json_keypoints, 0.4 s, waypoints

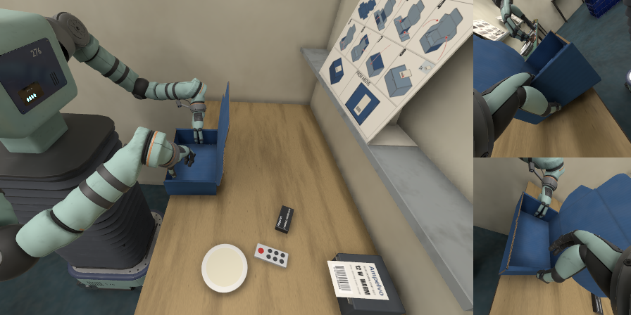R 457 -98 938, -9 8 -99, 49 87 3, 45, tips 13 11 104, 18 69 105, 3 69 106. L 464 152 848, 1 -9 -100, -23 97 -9, 4, tips 11 -32 104, 20 -47 105, 2 -50 106. Base. Camera 618 -539 1405, 1 73 -68, 100 2 3
{"right": {"points": [467.3, -107.7, 1057.1, 440.7, -126.4, 937.1, 472.5, -70.0, 938.8], "thumb": [12.7, 11.3, 104.4], "index": [17.7, 68.6, 104.9], "middle": [3.4, 68.9, 105.6]}, "left": {"points": [462.2, 162.7, 967.8, 461.2, 163.7, 847.2, 466.5, 140.8, 849.3], "thumb": [11.3, -32.5, 104.3], "index": [20.0, -47.2, 104.6], "middle": [2.3, -50.1, 106.2]}, "base": [0.0, 0.0, 0.000]}

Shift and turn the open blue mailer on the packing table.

{"right": {"points": [478.8, -148.9, 1052.1, 443.2, -149.8, 933.2, 488.7, -106.3, 936.0], "thumb": [12.6, 12.0, 104.4], "index": [17.5, 69.2, 105.4], "middle": [3.1, 69.0, 105.0]}, "left": {"points": [488.5, 193.5, 967.6, 488.3, 192.8, 847.2, 496.6, 174.7, 848.9], "thumb": [16.6, -60.3, 90.2], "index": [16.5, -31.5, 96.7], "middle": [3.6, -36.6, 99.8]}, "base": [0.1, 0.2, 0.000]}
